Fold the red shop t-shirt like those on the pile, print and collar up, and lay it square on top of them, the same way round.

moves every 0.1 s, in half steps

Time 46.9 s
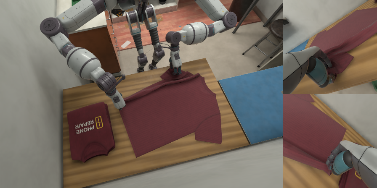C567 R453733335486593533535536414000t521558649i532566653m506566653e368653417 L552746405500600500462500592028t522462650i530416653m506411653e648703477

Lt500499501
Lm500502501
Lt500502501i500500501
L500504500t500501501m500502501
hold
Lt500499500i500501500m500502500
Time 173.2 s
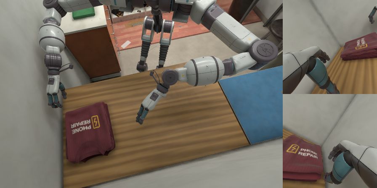C567 R362711331497591458494458410057t521519653i530596655m506597654e344664489 L498705306478593469555538575117t521511653i530373654m505374655e639653363

L522504480
L506500493500502500500
L499500498
hold
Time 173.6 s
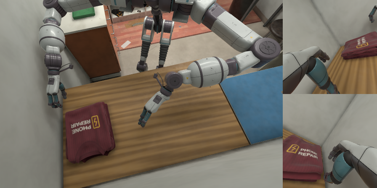C567 R362711331497591458494458410057t521519653i530596655m506597654e344664489 L501706303478593470556537574119t522514652i530372654m505370655e641653365

R503498501i500501500m500501500
R505492502t500496500i500505500m500504500
R509484505t500499500i500501500m500501500
R514478507502500499500t500496500i500503500m500503500
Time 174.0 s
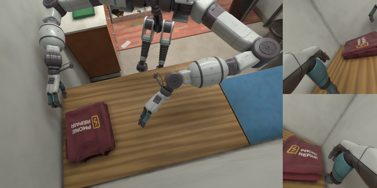C567 R363710331497591458494458410062t521517653i530599655m506599654e344664490 L501706303478593470556537574119t522514652i530372654m505370655e641653365

R516476509t500499500i500501500m500501500
R518472508502500499500t500495500i500505500m500505500
R519470510t501499500i500501500m500501500
R520468511504500500500t501496500i500504500m500504500
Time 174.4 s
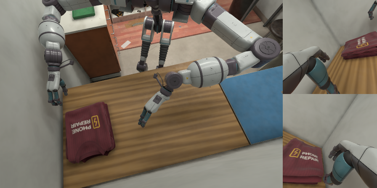C567 R367704333497591459493459409068t521514653i530602655m506602654e344662491 L501706303478593470556537574119t522514652i530372654m505370655e641653365

R522466511t500499500i500501500m500501500
R522464511t500495500i500504500m500504500
R522466511502498499500t500499500i500501500m500501500
R522466511504498499500t500496500i500504500m500504500
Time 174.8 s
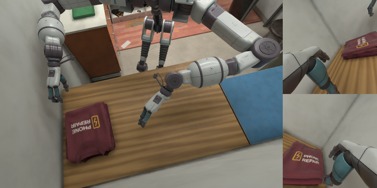C567 R372696336497592461494461408074t521511653i530605655m506605654e344660491 L501706303478593470556537574119t522514652i530372654m505370655e641653365

R523466510504500500500t500499500i500501500m500501500
R522468511t500495500i500504500m500504500
R521468509502500499500t500493500i500507500m500507500
R519470510502500499500t500490500i499510500m500510500
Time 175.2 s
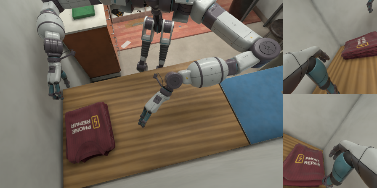C567 R377689338497593463493463408082t521507653i530609655m506609654e343658491 L501706303478593470556537574119t522514652i530372654m505370655e641653365

R516474509t500489500i499511500m500511500
R514478507502500499500t500489500i500510500m500511500
R513482506t500489499i500510499m500511500
R507488501502500499500t500490499m500510500
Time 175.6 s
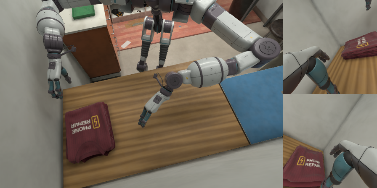C567 R380684340497593464493463407111t521492653i530624655m505624655e343657491 L501706303478593470556537574119t522514652i530372654m505370655e641653365

Ri500506499
R500500500
hold
hold
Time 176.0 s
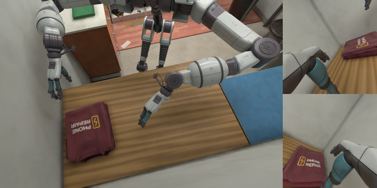C567 R380683340498593464493464407119t521486652i530630654m505630655e343657491 L501706303478593470556537574119t522514652i530372654m505370655e641653365

hold
hold
hold
hold
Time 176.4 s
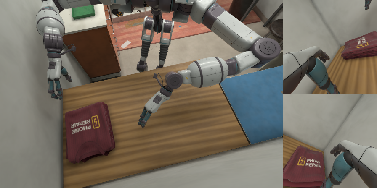C567 R380683340498593464493464407119t521486652i530630654m505630655e343657491 L501706303478593470556537574119t522514652i530372654m505370655e641653365

hold
hold
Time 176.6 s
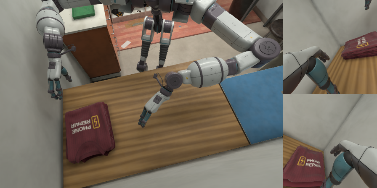C567 R380683340498593464493464407119t521486652i530630654m505630655e343657491 L501706303478593470556537574119t522514652i530372654m505370655e641653365

hold
hold
hold
hold
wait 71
done
